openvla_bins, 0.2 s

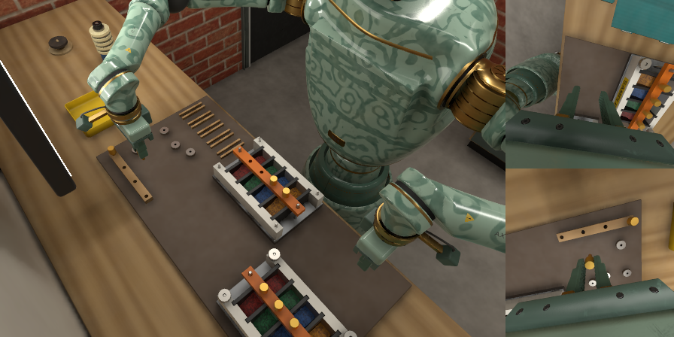R -269 -45 859, -2 57 82, -64 -63 43, 17. L 222 163 670, -1 57 82, -76 53 -37, 36. Base. Camera 1597, 1 -57 -82

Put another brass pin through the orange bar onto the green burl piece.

165 130 122 128 128 128 28 128 128 128 128 128 128 84 128 128 128
